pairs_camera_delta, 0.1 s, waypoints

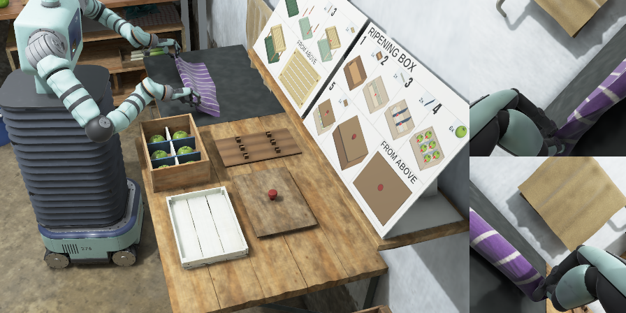R -161 -204 1982, 47 59 66, 84 -53 -12, 0, tips 10 46 98, 16 29 100, 4 53 105. L -263 -462 2301, 46 60 66, -84 53 11, 0, tips 13 -23 104, 17 -34 102, 5 -35 100. Base. Camera 1149, 0 -78 -63

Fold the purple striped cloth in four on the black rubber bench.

R: position x=-40 y=+33 z=+7 rotation rx=+1.8 ry=+4.2 rz=-5.3 thumb thumb_x=+7 thumb_y=+19 thumb_z=-13 index index_x=-3 index_y=-15 index_z=-11 middle middle_x=+0 middle_y=-12 middle_z=-5 | L: position x=-45 y=+33 z=+7 rotation rx=+2.2 ry=+4.7 rz=-5.8 thumb thumb_x=+5 thumb_y=-38 thumb_z=-20 index index_x=-3 index_y=+19 index_z=-14 middle middle_x=+0 middle_y=+2 middle_z=-1 | base forward=+0 left=+0 turn_left=+0.0
